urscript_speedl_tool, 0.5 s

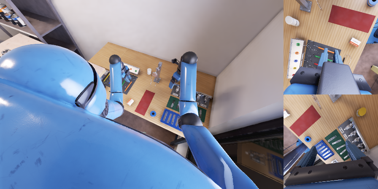R 242 596 437, 0 100 7, 79 -4 61, 94. L -110 698 546, 29 96 5, -34 15 -93, 22. Camera 876, 0 87 50, 100 0 0

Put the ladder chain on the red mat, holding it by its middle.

speedl(in_tool([0.000, 0.000, 0.000, 0.00, 0.00, 0.00]), a=5) # right
rq_move(0) # right
speedl(in_tool([0.198, -0.123, 0.026, 0.00, 0.45, -0.42]), a=5) # left
rq_move(196) # left
